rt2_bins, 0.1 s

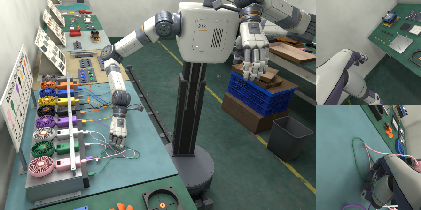R 426 -439 8, 6 -27 -96, 97 23 0, 5, tips 18 32 106, 18 61 108, 6 43 74, -10 40 66, -22 40 59. L 607 -16 498, 0 0 -100, -100 0 0, 96, tips 15 12 123, 21 -106 124, 4 -106 125, -13 -107 122, -28 -104 102. Base. Camera 1285 -321 791, -84 6 -54, 4 100 5

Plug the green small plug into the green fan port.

0 128 128 127 128 128 128 242 128 128 128 128 128 128 128 128 128 128 128 128 128 128 128 128 128 128 128 128 128 0 128 128 128 128 128 128 128 128 128 128 128 128 128 128 128 128 128 128
